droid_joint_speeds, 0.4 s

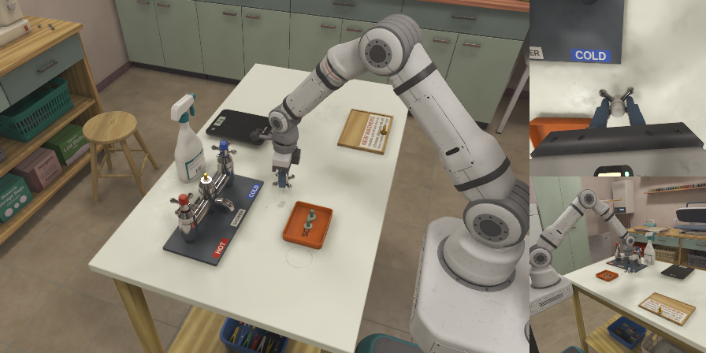R joints 19 43 100 -1 37 154, 583 -181 44, 1 -1 -100, 13 -99 1, 31. Torso joints 580. Base. Camera 279 728 900, 28 -70 -66, -93 -36 -1

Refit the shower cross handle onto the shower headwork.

[-0.25, -0.20, -0.14, 0.01, 0.33, -0.24, 0.84, 0.000, 0.000, 0.000, 0.000]
